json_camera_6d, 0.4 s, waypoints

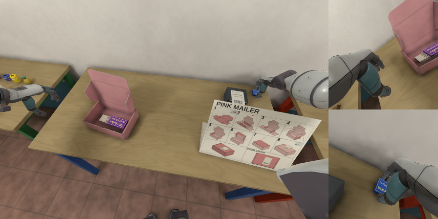R 650 -124 990, 0 57 82, 31 -78 54, 50, tips 21 20 153, 30 91 154, 6 91 154. L -585 -21 721, 3 52 86, -32 81 -48, 70, tips 22 -13 153, 29 -103 155, 6 -103 154. Base. Head -9 54. Camera 1531, 0 -58 -81
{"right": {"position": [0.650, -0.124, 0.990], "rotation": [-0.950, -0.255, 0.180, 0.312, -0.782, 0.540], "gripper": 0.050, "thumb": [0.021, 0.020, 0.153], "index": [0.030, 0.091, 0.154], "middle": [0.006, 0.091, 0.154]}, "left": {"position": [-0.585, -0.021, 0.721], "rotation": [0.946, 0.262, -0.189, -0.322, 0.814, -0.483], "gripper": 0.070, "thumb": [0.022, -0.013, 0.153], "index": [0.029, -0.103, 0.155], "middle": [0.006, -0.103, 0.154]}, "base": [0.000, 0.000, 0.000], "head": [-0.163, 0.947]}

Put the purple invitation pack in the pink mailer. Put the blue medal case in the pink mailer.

{"right": {"position": [0.650, -0.136, 0.972], "rotation": [-0.950, -0.255, 0.181, 0.313, -0.783, 0.537], "gripper": 0.035, "thumb": [0.022, 0.034, 0.152], "index": [0.030, 0.082, 0.153], "middle": [0.006, 0.086, 0.153]}, "left": {"position": [-0.585, -0.021, 0.721], "rotation": [0.946, 0.262, -0.189, -0.322, 0.814, -0.483], "gripper": 0.071, "thumb": [0.021, -0.013, 0.153], "index": [0.029, -0.103, 0.155], "middle": [0.006, -0.103, 0.155]}, "base": [0.000, 0.000, 0.000], "head": [-0.163, 0.946]}
